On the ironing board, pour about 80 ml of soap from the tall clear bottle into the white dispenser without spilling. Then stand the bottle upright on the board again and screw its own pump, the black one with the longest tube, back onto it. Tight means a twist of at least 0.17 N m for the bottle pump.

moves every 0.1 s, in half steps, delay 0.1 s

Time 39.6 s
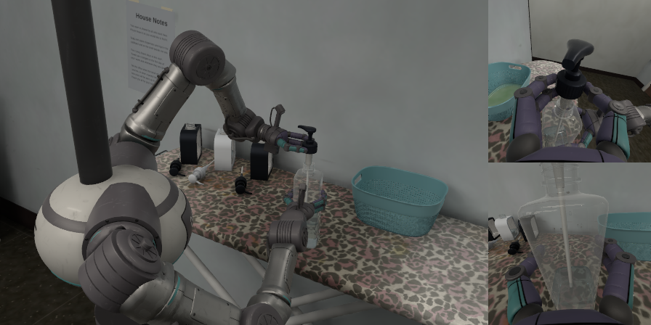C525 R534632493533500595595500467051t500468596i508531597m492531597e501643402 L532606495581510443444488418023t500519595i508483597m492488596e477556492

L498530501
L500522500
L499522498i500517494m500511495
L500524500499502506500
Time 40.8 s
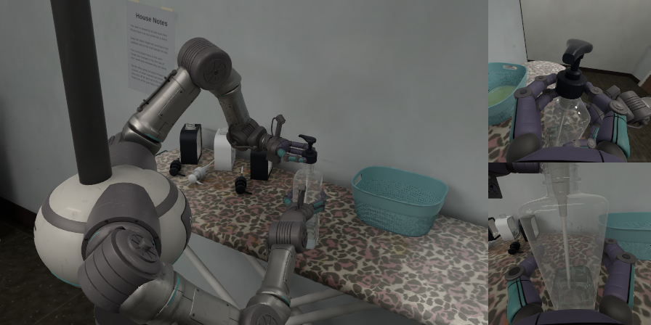C525 R533632493533500595595500467052t500468596i508531597m492531597e501643402 L533610495578507438438492422022t500520595i508483597m492490595e480560498

L500502500497500502500
L500500500494498499500
L500498500493498498500
L499498498493500498500
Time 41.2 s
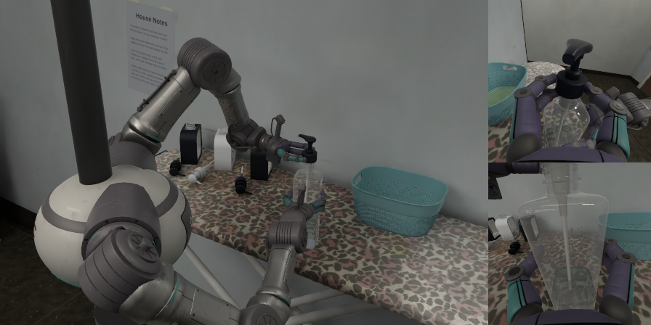C525 R533632493532500595595500468052t500468596i508531597m492531597e501643402 L532610495578505438439490422022t500520595i508483597m492490595e480560499

L499498498494500499500
hold
hold
hold
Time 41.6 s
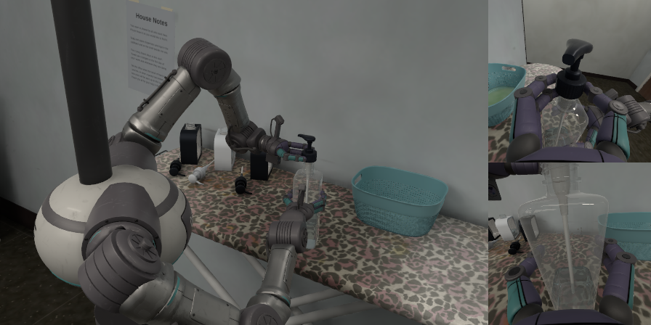C525 R533632493532500595595500468052t500468596i508531597m492531597e501643402 L532609495578502438439488422022t500520595i508482597m492489595e480561500

L502504499499500498500
L502508499
L500512500500500497500e513512500
L500518500
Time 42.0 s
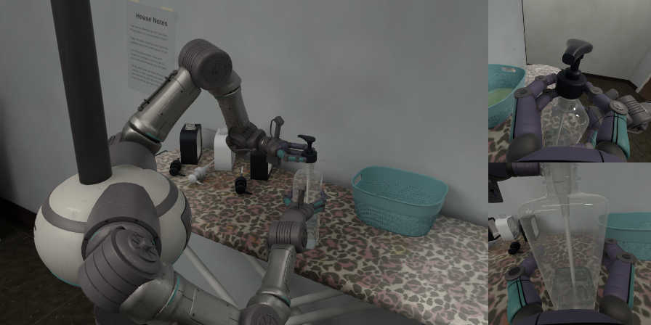C525 R533632493533500595595500467052t500468596i508531597m492531597e501643402 L532610494578501438438489422022t500520595i508482597m492489595e480561500

L500520500
L500524500499504506500
L503524500499516506500
L503502500500500500500
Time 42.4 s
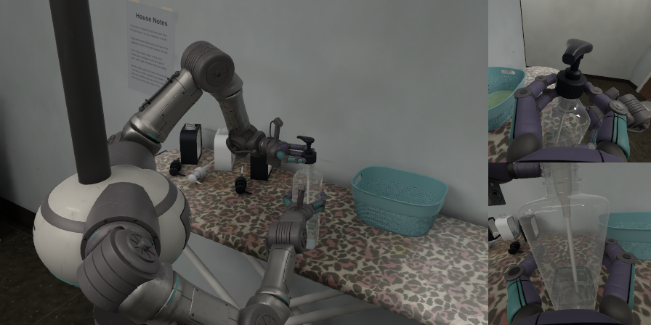C525 R533632493533500595595500467052t500468596i508531597m492531596e501643402 L532610494577499436436491423022t500520595i508483597m492490595e482562500

L503500500
hold
hold
hold
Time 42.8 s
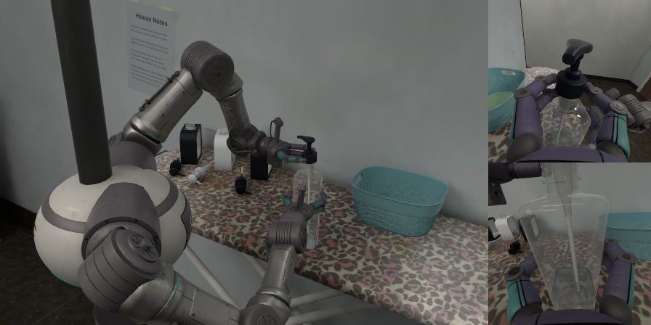C525 R533632493533500595595500467052t500468596i508531597m492531596e501643402 L532610494578499437437492423022t500520595i508483597m492490595e481562501

Lm500502499
Lm500491500
hold
Lt500482493i500519493m500492499
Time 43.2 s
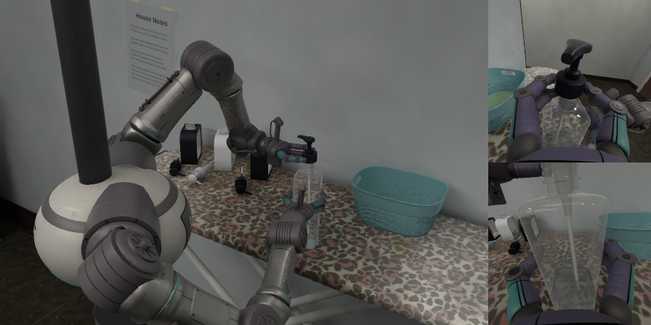C525 R533632493533500595595500467052t500468596i508531597m492531596e501643402 L532610494578499437437491423023t500518595i508481597m492487595e481562501

L501504502t500484494i500521492m500490500
Li500522492m500489500
Lm500487501
Lm500486500
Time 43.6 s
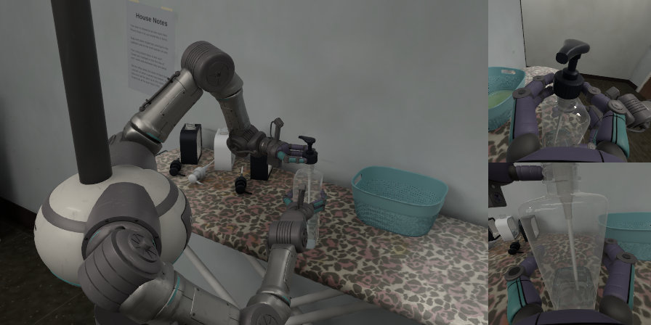C525 R533632493532500595595500468052t500468596i508531597m492531596e501643402 L533610495578499437437491423027t500517595i508480597m492477594e481562501

Lm500498500
hold
hold
L499498498503500508500
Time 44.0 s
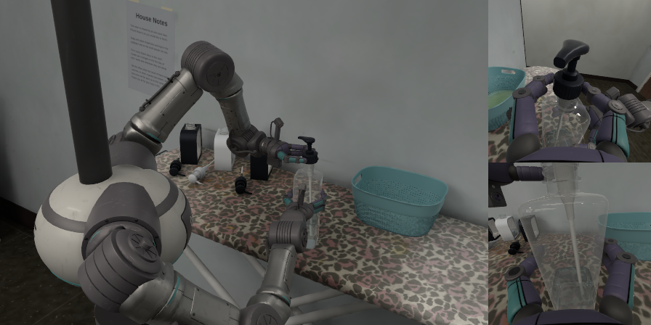C525 R533632493532500595595500468052t500468596i508531597m492531596e501643402 L533610495578499437437491423030t500517595i508480597m492471595e481562501

L498496497508500514500
L498496497
L499502498
L500506500
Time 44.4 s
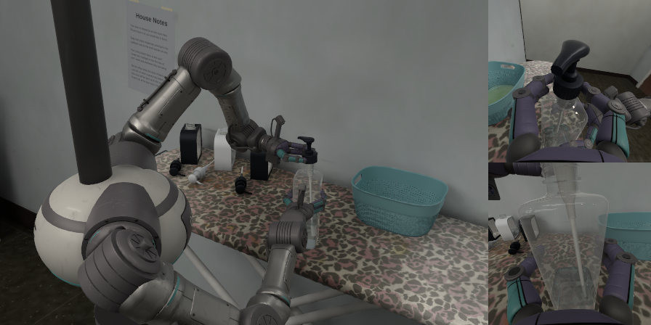C525 R533632493532500595595500468052t500468596i508531597m492531596e501643402 L532610494578506437438490422029t500517595i508480597m492472595e480560498

L500510500
L500510500
L500510500500504500500
L501510502500516500500
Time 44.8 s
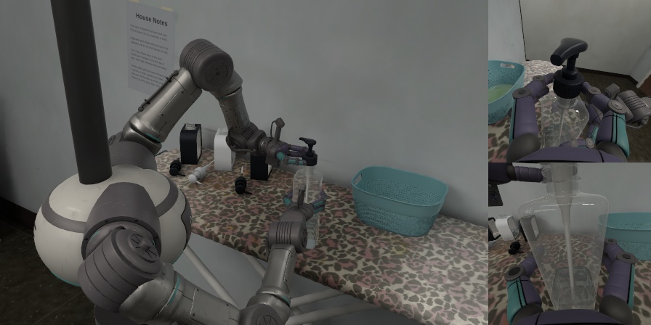C525 R533632493532500595595500468052t500468596i508531597m492531596e501643402 L532611494578506437438490422030t500517595i508480597m492472595e481561499

L502508503501528502500e517522510
L501508504501536502500e520526513
L501508504501538502500
L501504504500536500500
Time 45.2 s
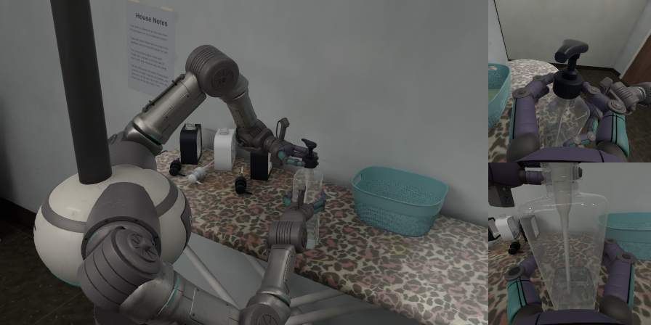C525 R533632493532500595595500468052t500468596i508531597m492531596e501643402 L532612494563506422423490437030t500517595i508480597m492472595e484565501

L501500502500532500500e503522528
L503500500500524500500
L501500502500516500500e498512521
hold
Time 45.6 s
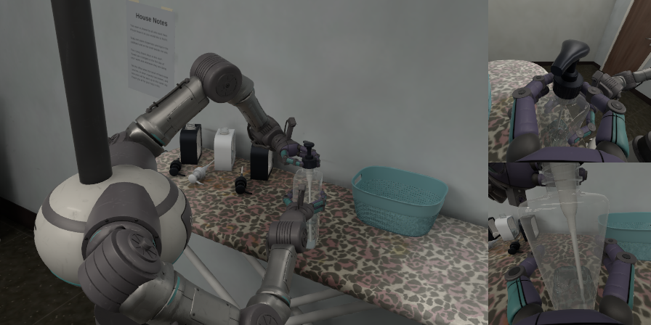C525 R533632493533500595595500467052t500468596i508531597m492531597e501643402 L532613494545506411412490454029t500517595i508480597m492472595e485570506

hold
hold
L501498502t500488496i500517495
Lt500496499i500506499
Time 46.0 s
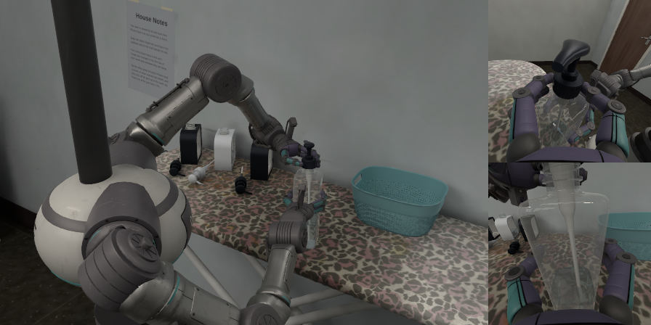C525 R533632493533500595595500467052t500468596i508531597m492531597e501643402 L532613494544506410411490456029t500516595i508480597m492472595e485570507

Lt500501500i500499500
L500498500503500500500m500499500
L501490502516500508500t500501500m500498500
L503478500533500518500t500501500i500499500
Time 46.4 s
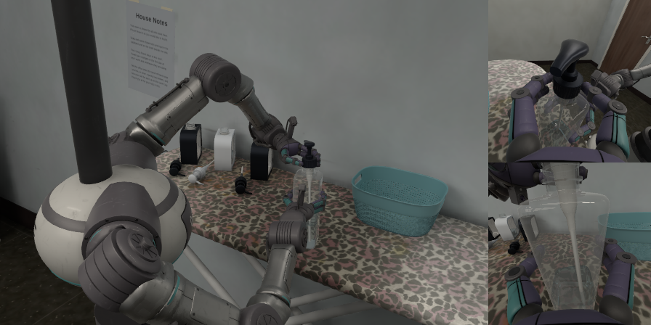C525 R533632493532500595595500468052t500468596i508531597m492531597e501643402 L532612495544509410411490456032t500518595i508478598m492472595e485570507

L504466499552500526500t500503500i500497500m500496500
L506458498565498534500t500509501i500492500m500493501
L505454496569496536500t500513500i500490499m500491501e489462404
L504454495569496536500t500512500i500491499m500492501e494478405
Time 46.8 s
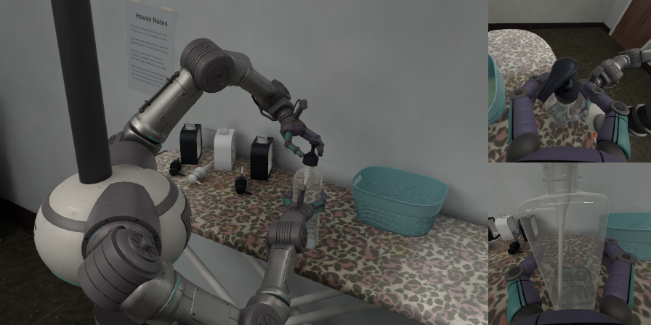C525 R533632493533500595595500467052t500468596i508531597m492531597e501643402 L533606495538551423414490451042t500524596i508474598m492467595e482560495

L501462492569496536500t500508500m500496501e497492418
L501472492569496539500m500499501e496496441
L501480492569498539500i500499500m500502501e497500462
L504484495566498536500e503504473
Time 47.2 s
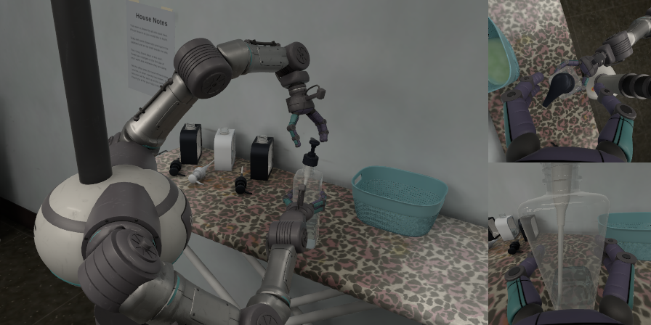C525 R533632493533500595595500467052t500468596i508531597m492531597e501643402 L533599494519590461417494444058t500533596i508467597m492461596e481558478

L502486496557498530500m500503500e509510481
L502490499545498524500m500503500e510512487
L500496500525500514500m500503500
hold
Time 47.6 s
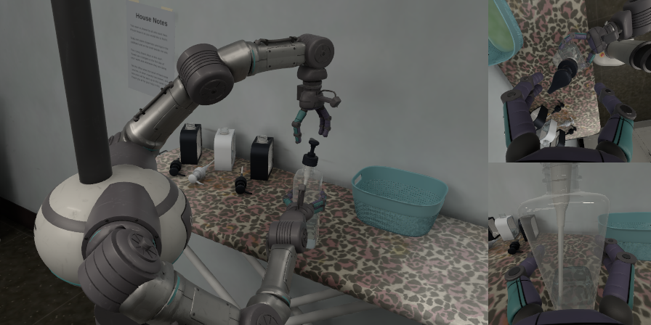C525 R533632493532500595595500468052t500468596i508531597m492531597e501643402 L533597494500600498419499442057t500534596i508466597m492465597e482559474

L500500500501500502500
Lm500501500
hold
L498500501500496500500
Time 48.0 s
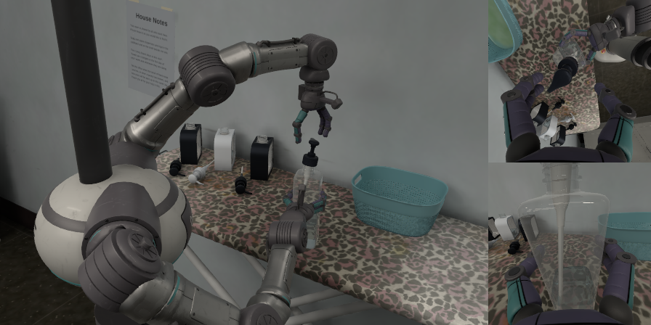C525 R533632493532500595595500468052t500468596i508531597m492531597e501643402 L533597494499600500419499442056t500534596i508466597m492466597e483560473

L502498503498476504500e504502519
L508496504496450508500e512508533
L510496507497418512500e523518531
L509496506501394514500e527526523
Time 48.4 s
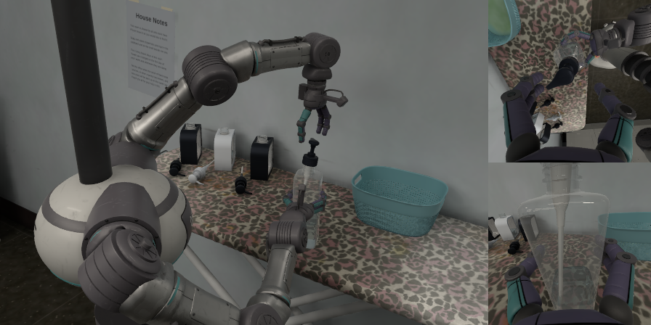C525 R533632493533500595595500467052t500468596i508531597m492531597e501643402 L534596494495600497436495423056t500534596i508466597m492466597e484561477

L509496506503382515500e528532521
L509496506506380515500
L505498504510380513500
L501498502513380510500
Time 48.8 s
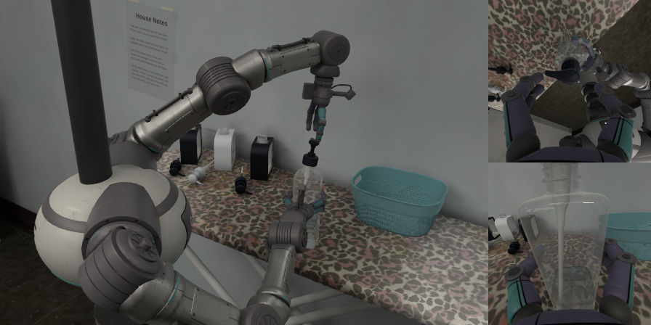C525 R533632493532500595595500468052t500468596i508531597m492531597e501643402 L536595496488599493517495402056t500534596i508466597m492466597e490567482

L500498500514380509500
L502500499513380508500
L502500499515382507500
L500500500514386509500
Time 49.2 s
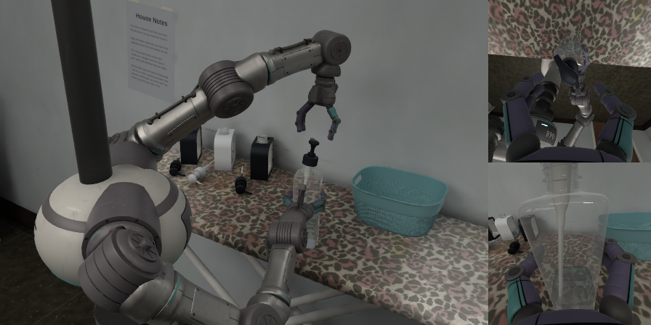C525 R533632493532500595595500468052t500468596i508531597m492531597e501643402 L536595495488599493586507450056t500534596i508466597m492466597e491569482

L498500501512404509500
L500500500509430506500
L499500498504462502500
hold
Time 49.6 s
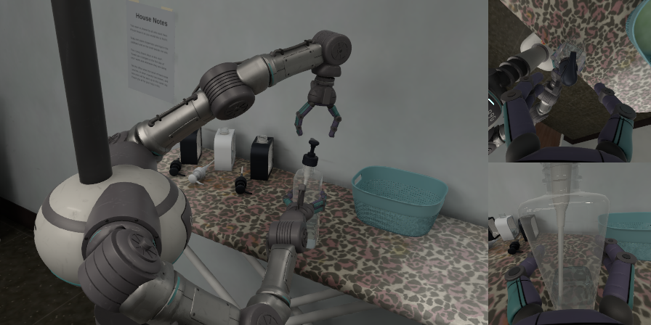C525 R533632493532500595595500468052t500468596i508531597m492531597e501643402 L536595496488599493599513510056t500534596i508466597m492466597e491569481

L500498500500498500500
hold
hold
Rt500525495i500478496m500478497 L496524498500500503500t500499500i500502500m500502500
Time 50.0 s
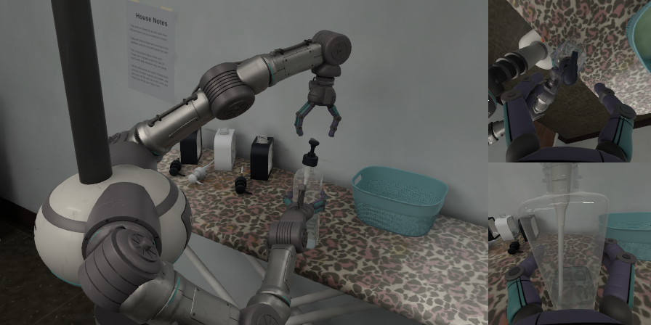C525 R533632493532500595595500468052t500468596i508531597m492531597e501643402 L536595495488599493598513513056t500534596i508466597m492466597e491569481

Rt500528493i500476495m500476496 L492548493499500506500t500496500i500505500m500505500
L490554493499498506500m500505500
Rt500529493m500476496 L492550496t500496500i500505500m500505500e496496478
Ri500476495 L493538498i500505500m500505500e494494489
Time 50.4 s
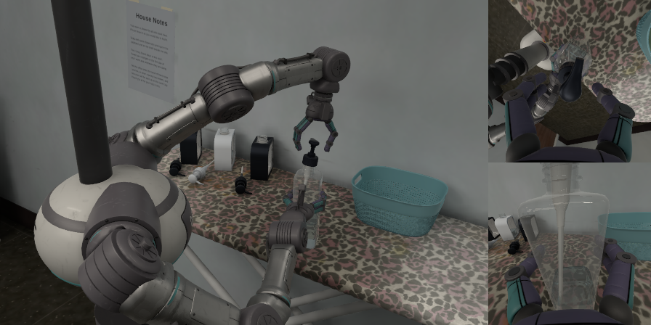C525 R533632493533500595595500467051t500468596i508530597m492530597e501643402 L535604494485599492598516513049t500531596i508470597m492470597e491569476

L496524498i500505500m500505500e496496495
L499512498t500498500i500505500m500505500e500498497
L500506500t500497500i500505500m500505500
Lt500495500i500505500m500505500
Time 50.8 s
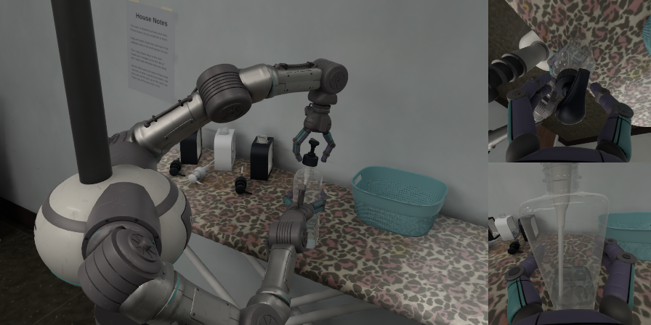C525 R533632493533500595595500467051t500468596i508530597m492530597e501643402 L534609494485599492598516513042t500529596i508476597m492475597e490568474

Lt500495500i500505500m500505500
L500500500t500495500i500505500m500505500
Lt500495500i500505500m500505500
Lt500495500i500505500m500505500
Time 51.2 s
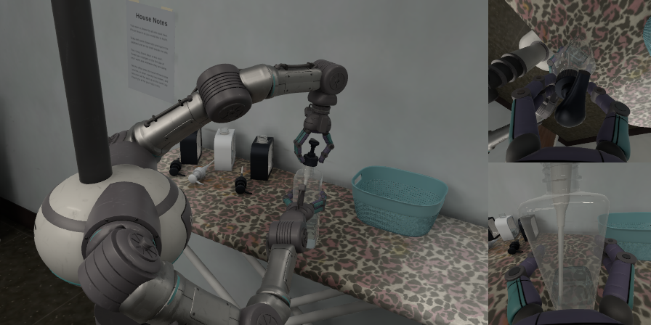C525 R533632493533500595595500467051t500468596i508531597m492530597e501643402 L534610494485599492598516513031t500523596i508481597m492481597e490568474

Lt500495500i500505500m500503500
L499498498502500496500t500495499i500504499m500504499
L497498500506500491500t500485495i500512496m500512496
L494498499508500484500t500476489i500520492m500520492e476476481
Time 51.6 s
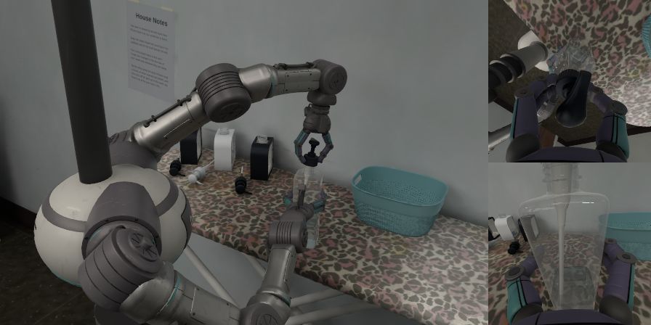C525 R533632493533500595595500467051t500468596i508530597m492530597e501643402 L534609494487599493598514514028t500521596i508482597m492482597e490568474

L494498499510500483500t500474487i500521491m500521491e470470483
L494498499508498484500t500474487i500521491m500522491
L496500498506498488500e482482489
Lt500475488i500522491
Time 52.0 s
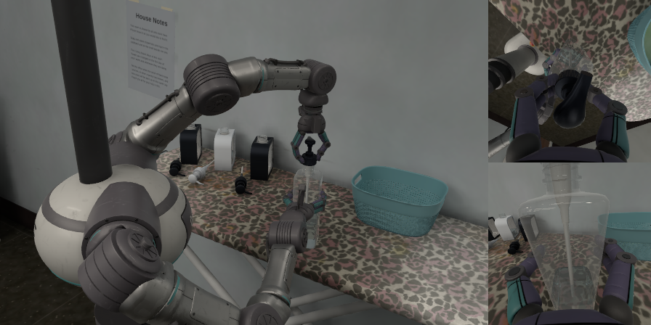C525 R533632493532500595595500468051t500468596i508530597m492530597e501643402 L533609494498600499599502515024t500519595i508484597m492483596e485563470

hold
L500498500502500499500
hold
hold
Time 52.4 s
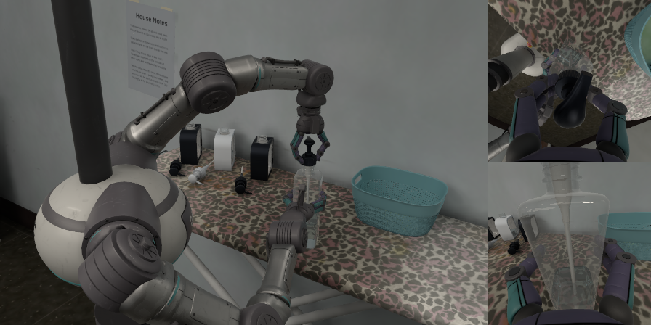C525 R533632493532500595595500468051t500468596i508530597m492530597e501643402 L533609494500600501599500515024t500519595i508484597m492483596e483562469

L503506500498500501500
L503510500
L502510499e498496511
L499508498
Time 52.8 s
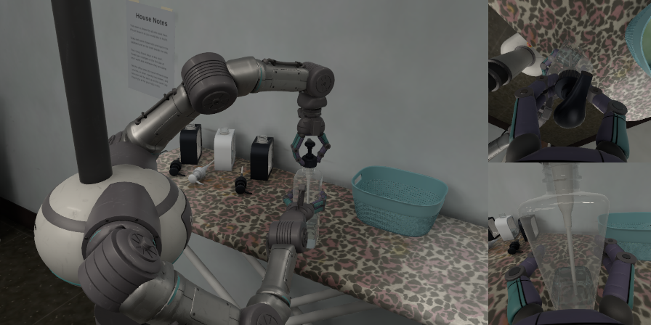C525 R533632493532500595595500468051t500468596i508530597m492530597e501643402 L533611494500600500599500515024t500519595i508484597m492483596e484562469

L500506500
L500506500500504500500
L500504500499522498500e495490516
L500502500499546498500
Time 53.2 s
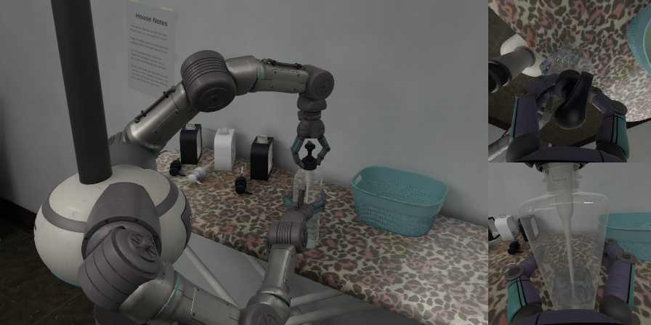C525 R533632493533500595595500467051t500468596i508531597m492530597e501643402 L533612494500600500599500512024t500519595i508483597m492483596e483561470

L501502502500576500500
L500504500500598500500
L500504500500606500500
L500504500500610500500
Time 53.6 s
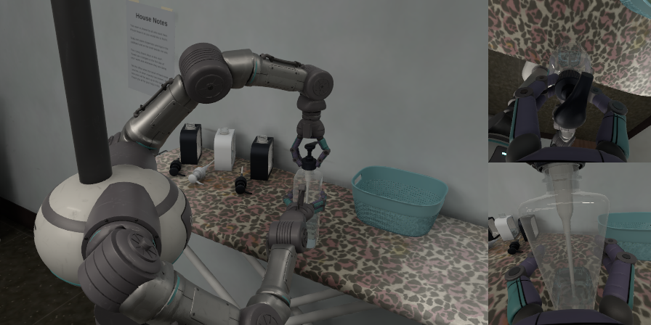C525 R533632493533500595595500467051t500468596i508531597m492530597e501643402 L533612494500600500590500456024t500519595i508484597m492483596e482559475

L500504500500610500500
L500504500499610498500
L500504500499610498500
L500504500500610500500
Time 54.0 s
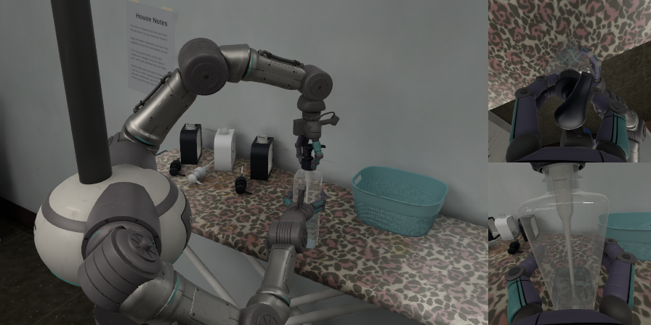C525 R533632493533500595595500467051t500468596i508531597m492530597e501643402 L533612494500600500532500405024t500519595i508484597m492483596e481557481

L500504500500610500500
L500504500500610500500
L500504500500610500500
L500504500498610501500
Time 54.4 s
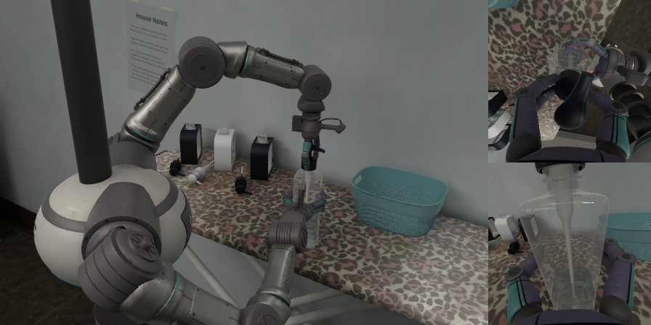C525 R533632493533500595595500467051t500468596i508531597m492530597e501643402 L533612494500600500454500411024t500519595i508484597m492483596e479557487

L500504500498610501500
L500504500500610500500
L500504500500610500500
L500504500500612500500
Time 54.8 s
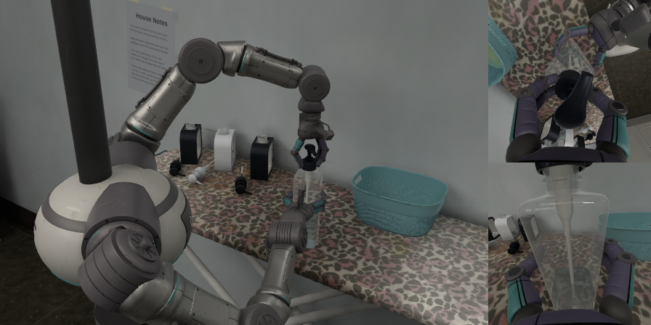C525 R533632493533500595595500467051t500468596i508531597m492530597e501643402 L533612493500600500405500470024t500519595i508484597m492483596e479558493

L498504501500612500500
L498504501500610500500
L500504500500610500500
L500504500500610500500
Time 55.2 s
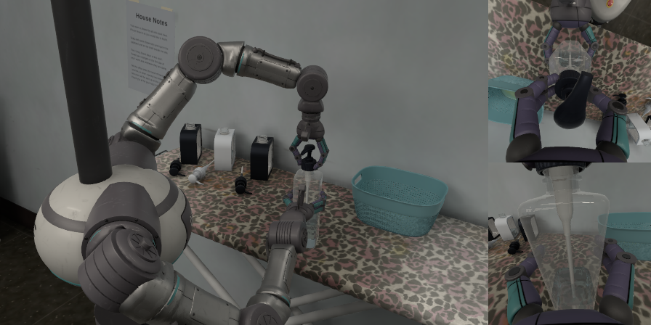C525 R533632493533500595595500467051t500468596i508530597m492530597e501643402 L533612494501600500412501548024t500519595i508484597m492483596e479559499

L500504500500610500500
L500504500500610500500
L501504502500610500500e506520528
L501504502500610500500
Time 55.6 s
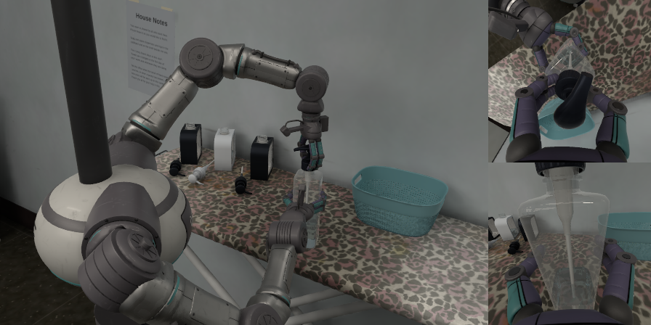C525 R533632493533500595595500467051t500468596i508531597m492530597e501643402 L533612493501600499473501596024t500519595i508484597m492483596e479562504

L500504500500610500500
L500504500500610500500
L500504500500610500500
L500504500502606499500
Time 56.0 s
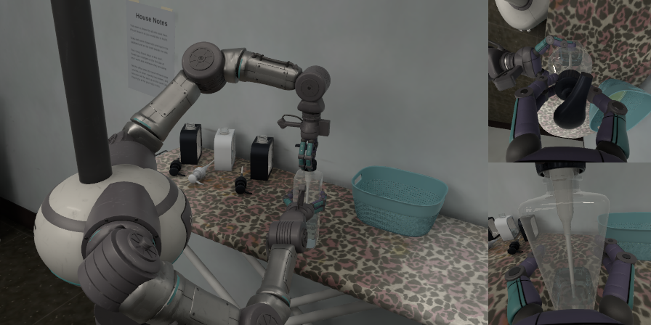C525 R533632493533500595595500467051t500468596i508531597m492530597e501643402 L533612493500600499549501587024t500519595i508484597m492483596e480565509

L500504500502588499500
L500504500500566500500
L500504500500536500500
L501504502500514500500
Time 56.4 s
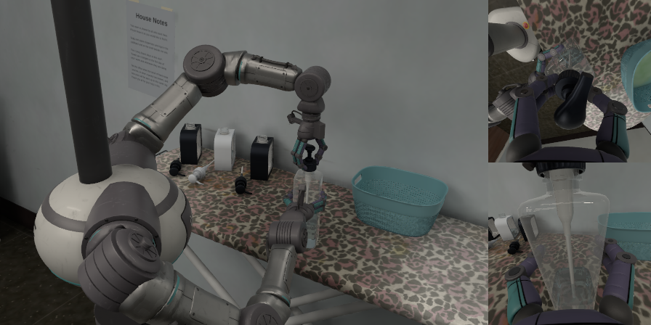C525 R533632493533500595595500467051t500468596i508531597m492530597e501643402 L533612493500600499588500547024t500519595i508484597m492483596e480568511

hold
hold
L500502500t500480492i500517493m500517494
Lt500493499i500506499m500506499
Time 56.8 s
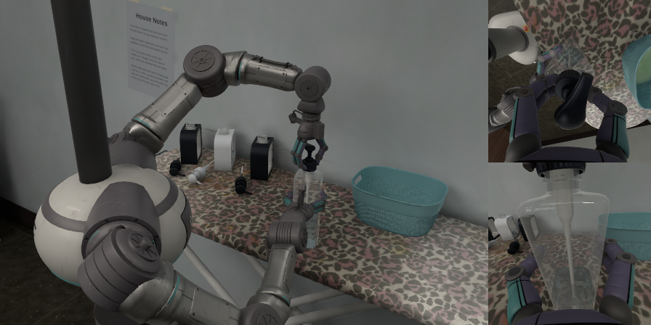C525 R533632493533500595595500467051t500468596i508531597m492530597e501643402 L533612494500600499590500544024t500519595i508484597m492483596e480568511

Lt500501500i500499500m500499500
L500498500
L500474500
L500448500t500500499i500499500m500499500
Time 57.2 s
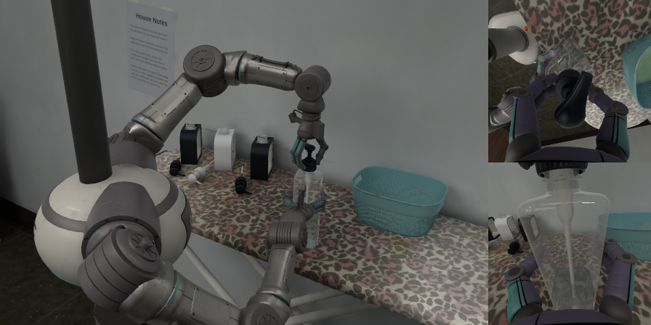C525 R533632493533500595595500467051t500468596i508531597m492530597e501643402 L533612494500600499590500544029t500521595i508482597m492481597e480568511

L500436500500494500500t500502500i500498500m500498500
L500440500500486500500t500506500i500492500m500493500
L500460500500470500500t500506501
L500482500500452500500t500504501e501496492
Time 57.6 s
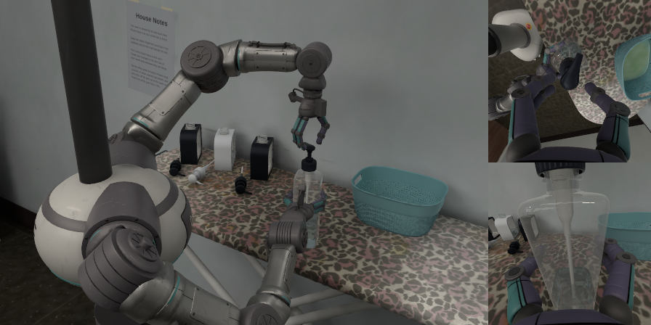C525 R533632493533500595595500467051t500468596i508531597m492530597e501643402 L533599493500600499586500551035t500524595i508478597m492478597e480564507

L500496503501426502500m500497500e501498494
L500500500501404502500i500499500
L500498500500394500500
L500498500500392500500
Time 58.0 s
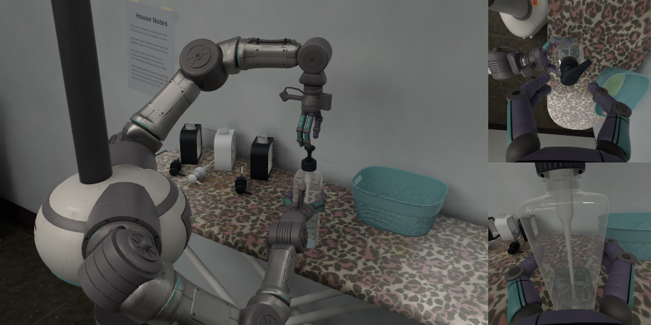C525 R533632493533500595595500467051t500468596i508531597m492530597e501643402 L533598494500600500544500590041t500527596i508474597m492474597e480563505

L500500500498392501500
L500500500498392501500
L500500500500392500500
L500500500501392502500
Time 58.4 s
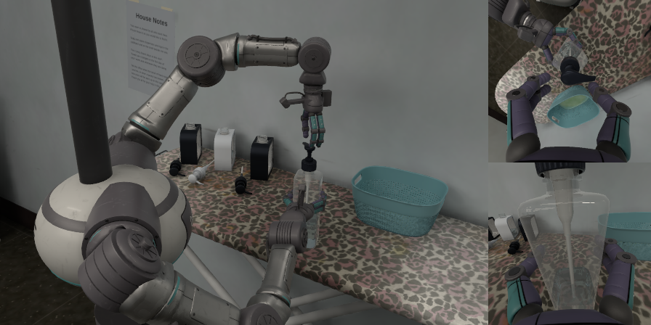C525 R533632493533500595595500467051t500468596i508531597m492530597e501643402 L533598494500600499467501594041t500527596i508474597m492474597e479561502

L500500500501392502500
L500500500500392500500
L498500501500392500500e498492487
L500500500500392500500
